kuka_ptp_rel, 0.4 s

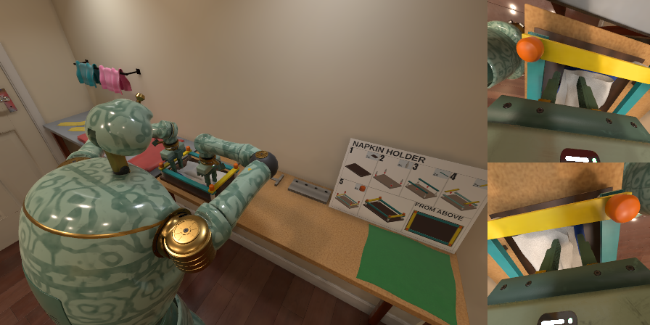R joints 115 10 -97 95 124 -99 24, 502 20 48, 6 1 -100, -100 -2 -6, 32. L joints 102 53 -81 118 125 -116 15, 496 225 55, 6 0 -100, 100 2 6, 32. Torso joints 171. Base. Camera -76 -507 687, 70 43 -57, 52 -85 0

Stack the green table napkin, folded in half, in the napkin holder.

R: PTP_REL {A1 1.09, A2 0.14, A3 0.41, A4 -0.02, A5 1.80, A6 -0.69, A7 0.02}
L: PTP_REL {A1 1.73, A2 -0.24, A3 -0.30, A4 -0.55, A5 2.64, A6 -1.20, A7 0.53}
